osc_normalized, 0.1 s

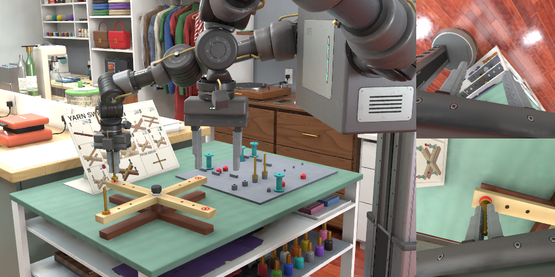R 655 -452 114, 0 0 -100, -95 31 0, 7. L 401 259 335, 0 0 -100, 96 -27 0, 60. Base. Camera 509 1138 600, -10 -97 -24, -99 11 -1

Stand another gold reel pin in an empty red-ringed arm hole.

[0.001, -0.001, -0.020, 0.000, 0.000, 0.000, 1.00, 0.000, 0.000, 0.000, 0.000, 0.000, 0.000, -0.09, 0.000, 0.000, 0.000]
